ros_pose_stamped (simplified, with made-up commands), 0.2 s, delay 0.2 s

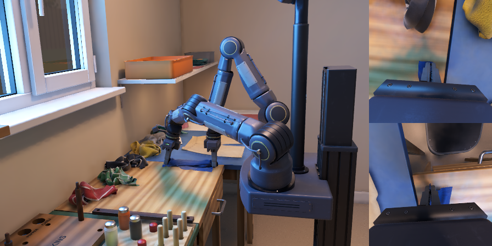R 325 -225 779, 0 0 -100, 0 100 0, 4. L 557 -225 778, 26 1 -97, 0 -100 -1, 3. Base. Camera 41 1355 1353, 25 -94 -23, -97 -25 -4
right_pose: {position: {x: 0.3247, y: -0.2253, z: 0.7792}, orientation: {x: 0.001, y: 1.000, z: 0.001, w: 0.001}}
right_gripper: {position: 0.0036}
left_pose: {position: {x: 0.5574, y: -0.2252, z: 0.7784}, orientation: {x: -0.991, y: 0.000, z: -0.132, w: 0.003}}
left_gripper: {position: 0.0031}
base: {forward: 0.0000, left: 0.0000, turn_left: 0.000}

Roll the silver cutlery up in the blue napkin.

right_pose: {position: {x: 0.3242, y: -0.2256, z: 0.7809}, orientation: {x: 0.001, y: 1.000, z: 0.002, w: 0.000}}
right_gripper: {position: 0.0236}
left_pose: {position: {x: 0.5577, y: -0.2241, z: 0.7796}, orientation: {x: -0.991, y: -0.001, z: -0.132, w: 0.000}}
left_gripper: {position: 0.0241}
base: {forward: 0.0000, left: -0.0001, turn_left: 0.000}
